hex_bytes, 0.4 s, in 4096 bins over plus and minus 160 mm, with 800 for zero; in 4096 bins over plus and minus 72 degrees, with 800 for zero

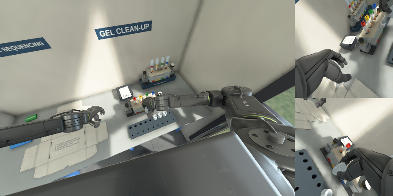R -3 570 300, 0 100 0, -67 0 74, 21, tips 12 21 105, 20 55 106, 5 56 105, -8 34 49, -18 33 45. L -277 550 235, 0 100 0, -6 0 -100, 28, tips 13 -19 105, 20 -60 106, 5 -60 105, -8 -34 55, -18 -33 50. Base. Head -14 56. Camera 1533, 0 83 56, 100 0 0

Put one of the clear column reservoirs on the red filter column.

854B8D5CE7F1801801EAA8008008008008008008008008008018087E97FD80A7F47FC7FC803800800800A74800800800800800800800800800800800800800800800800800800800800
